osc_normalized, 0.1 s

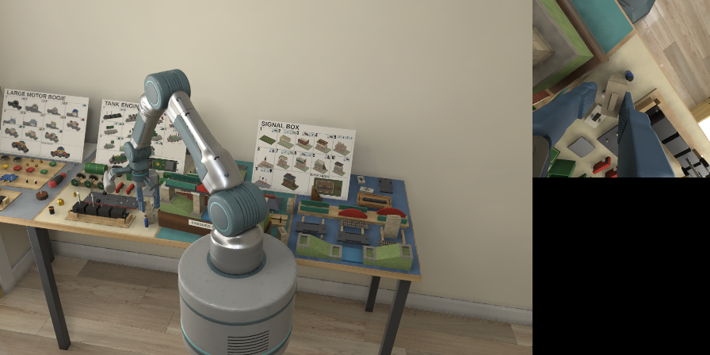R 531 269 64, 0 0 -100, -20 98 0, 39. Base. Camera -990 198 1102, 83 -22 -52, -23 -97 5

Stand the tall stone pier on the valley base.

[0.001, -0.002, 0.001, 0.001, -0.005, 0.007, 1.00, 0.000, 0.000, 0.000]
